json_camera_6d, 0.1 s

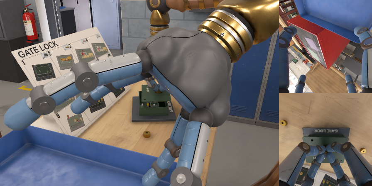R 68 -25 836, 2 91 42, -70 32 -64, 9, tips 0 -13 176, 16 0 177, 0 16 176, -15 0 177. L -42 73 281, -71 70 5, 55 50 67, 195, tips 0 110 179, 110 0 179, 0 -110 179, -110 0 179. Base. Camera 1274, -2 -91 -42
{"right": {"position": [0.068, -0.025, 0.836], "rotation": [0.718, 0.279, -0.638, -0.696, 0.317, -0.645], "gripper": 0.009, "thumb": [0.000, -0.013, 0.176], "index": [0.016, 0.000, 0.177], "middle": [0.000, 0.016, 0.176], "ring": [-0.015, 0.000, 0.177]}, "left": {"position": [-0.042, 0.073, 0.281], "rotation": [-0.446, -0.504, 0.739, 0.546, 0.501, 0.671], "gripper": 0.195, "thumb": [0.000, 0.110, 0.179], "index": [0.110, 0.000, 0.179], "middle": [0.000, -0.110, 0.179], "ring": [-0.110, 0.000, 0.179]}, "base": [0.000, 0.000, 0.000]}

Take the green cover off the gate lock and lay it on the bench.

{"right": {"position": [0.104, -0.032, 0.837], "rotation": [0.718, 0.279, -0.638, -0.696, 0.318, -0.644], "gripper": 0.000, "thumb": [0.000, 0.005, 0.163], "index": [-0.015, 0.000, 0.155], "middle": [0.000, -0.012, 0.156], "ring": [0.015, -0.001, 0.154]}, "left": {"position": [-0.042, 0.074, 0.281], "rotation": [-0.446, -0.504, 0.740, 0.546, 0.502, 0.671], "gripper": 0.195, "thumb": [0.000, 0.110, 0.179], "index": [0.110, 0.000, 0.179], "middle": [0.000, -0.110, 0.179], "ring": [-0.110, 0.000, 0.179]}, "base": [0.000, 0.000, 0.000]}
